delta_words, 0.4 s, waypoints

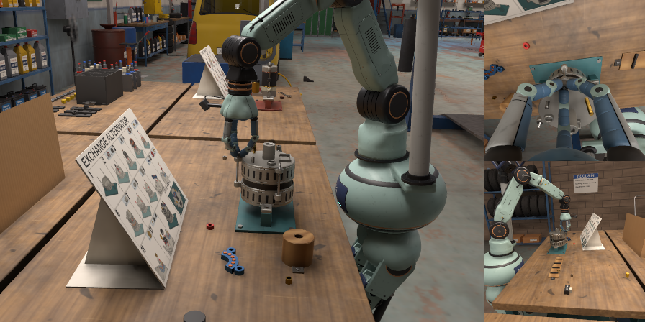R 0 366 1147, 0 100 0, 65 0 76, 8, tips 0 -12 146, 10 7 146, -11 5 146. Base. Camera 536, 1 32 95, 100 -3 0

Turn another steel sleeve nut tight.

R up 1 cw 3 close 1t500499500i501501500m499500500
